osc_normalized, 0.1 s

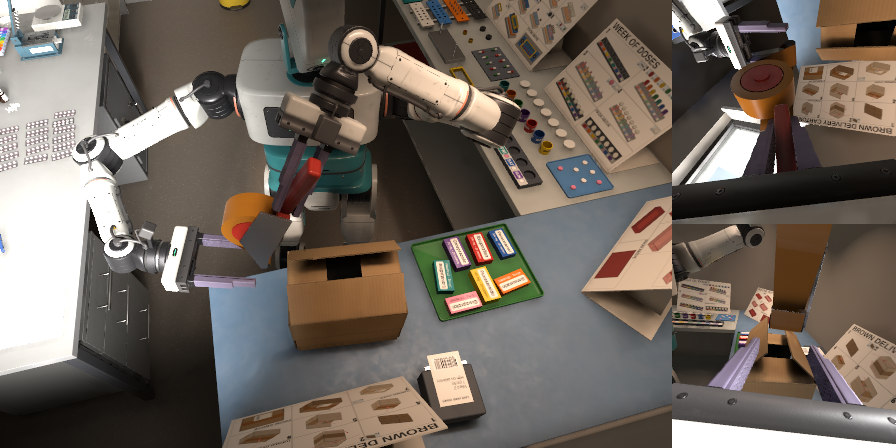R 471 -105 305, -1 99 -14, 100 1 0, 76. L 476 -8 522, 58 -40 -71, -1 87 -49, 22. Base. Camera 873 89 1086, -54 -3 -84, -3 100 -1

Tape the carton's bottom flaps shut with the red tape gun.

[0.000, 0.000, 0.000, 0.000, 0.000, 0.000, -0.18, 0.000, 0.000, 0.000, 0.000, 0.000, 0.000, 1.00, -0.020, -0.003, 0.067]
